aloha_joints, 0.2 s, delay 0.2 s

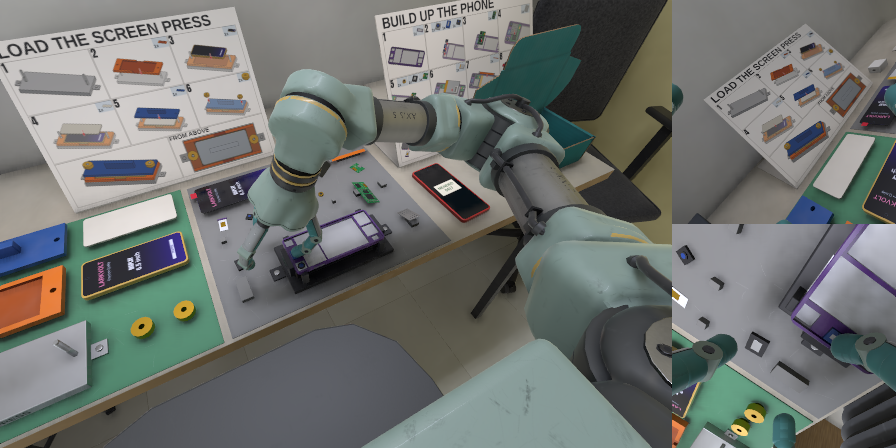R joints 76 38 -68 127 -134 108 49, 424 -85 868, 16 30 -94, -99 -1 -17, 74, tips 0 -45 146, 39 22 146, -39 23 146. L joints 22 83 -19 126 -75 11 -115, 503 277 1046, 75 -66 -6, -66 -75 -1, 142, tips 0 82 147, 71 -41 147, -71 -41 147. Torso joints 250. Base. Head -27 49. Camera 94 -34 1283, 58 -30 -76, -45 -89 0
[0.383, 1.453, -0.340, 2.193, -1.306, 0.197, -2.007, 1.00, 0.000, 0.082, 0.147, 0.071, -0.041, 0.147, -0.071, -0.041, 0.147, 1.325, 0.669, -1.192, 2.223, -2.337, 1.877, 0.858, 0.52, 0.000, -0.045, 0.146, 0.039, 0.022, 0.146, -0.039, 0.023, 0.146, 0.250, 0.000, 0.000, 0.000, -0.471, 0.855]

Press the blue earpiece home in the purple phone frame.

[0.387, 1.449, -0.342, 2.190, -1.309, 0.202, -2.007, 1.00, 0.000, 0.082, 0.147, 0.071, -0.041, 0.147, -0.071, -0.041, 0.147, 1.303, 0.672, -1.203, 2.220, -2.354, 1.860, 0.858, 0.52, 0.000, -0.044, 0.146, 0.039, 0.022, 0.146, -0.039, 0.023, 0.146, 0.250, 0.000, 0.000, 0.000, -0.471, 0.855]
